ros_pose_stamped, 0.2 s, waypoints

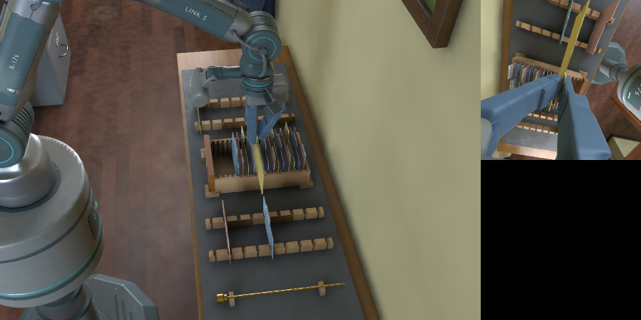R 557 -100 230, -1 -2 -100, -99 13 1, 1. Base. Camera 305 -898 1041, 18 66 -73, 97 -26 1
pose: {position: {x: 0.5572, y: -0.1003, z: 0.2305}, orientation: {x: 0.659, y: -0.752, z: 0.004, w: 0.012}}
gripper: {position: 0.0007}
base: {forward: 0.0000, left: 0.0000, turn_left: 0.000}

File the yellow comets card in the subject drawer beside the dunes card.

pose: {position: {x: 0.5329, y: 0.0012, z: 0.2273}, orientation: {x: 0.660, y: -0.751, z: -0.005, w: 0.004}}
gripper: {position: 0.0000}
